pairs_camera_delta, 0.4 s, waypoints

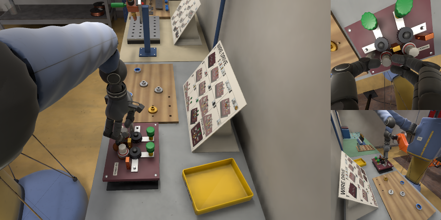R -150 75 806, -1 70 71, -39 65 -65, 23, tips 0 -24 158, 15 22 160, -15 22 160. Base. Camera 730, 1 -71 -71

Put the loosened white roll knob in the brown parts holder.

position x=+1 y=+1 z=+0 rotation rx=-0.7 ry=+30.4 rz=+30.9 grip=+1 thumb thumb_x=+0 thumb_y=+1 thumb_z=+0 index index_x=+0 index_y=+0 index_z=+0 middle middle_x=+0 middle_y=+0 middle_z=+0 | base forward=+0 left=+0 turn_left=+0.0
